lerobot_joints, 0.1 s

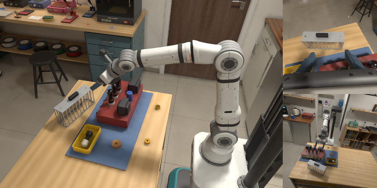R joints -2 7 98 -17 33 24, 664 -18 1080, 68 -14 -72, -20 -98 0, 78. Torso joints 339. Base. Camera 315 731 1698, 14 -75 -65, -98 -21 2
{"j1.pos": -1.7, "j2.pos": 7.0, "j3.pos": 98.3, "j4.pos": -17.2, "j5.pos": 32.7, "j6.pos": 24.2, "grip.pos": 71, "t1.pos": 339.4, "forward.pos": 0.0, "left.pos": 0.0, "turn_left.pos": 0.0}

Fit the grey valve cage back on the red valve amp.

{"j1.pos": -3.1, "j2.pos": 15.3, "j3.pos": 87.6, "j4.pos": -20.2, "j5.pos": 35.3, "j6.pos": 28.7, "grip.pos": 73, "t1.pos": 339.4, "forward.pos": 0.3, "left.pos": 0.0, "turn_left.pos": 0.0}
